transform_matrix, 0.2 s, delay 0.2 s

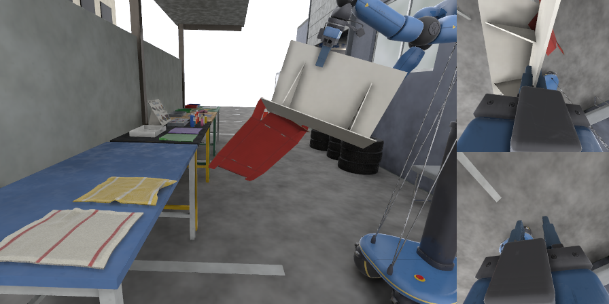R 442 -585 1028, 14 -15 -98, -47 -88 6, 40. L 783 216 1329, 19 -28 -94, -49 -86 15, 7. Base. Camera 1159 1199 1232, -3 -97 -26, -100 2 3
right matrix: 0.868 -0.475 0.144 0.442 -0.456 -0.878 -0.146 -0.585 0.196 0.061 -0.979 1.028; gripper: 0.040
left matrix: 0.849 -0.491 0.194 0.783 -0.433 -0.858 -0.277 0.216 0.303 0.151 -0.941 1.329; gripper: 0.007
base: 0.000 0.000 0.000

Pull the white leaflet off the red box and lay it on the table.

right matrix: 0.869 -0.475 0.141 0.444 -0.456 -0.878 -0.146 -0.585 0.193 0.062 -0.979 1.027
left matrix: 0.849 -0.491 0.196 0.786 -0.432 -0.857 -0.281 0.216 0.306 0.154 -0.940 1.329; gripper: 0.000
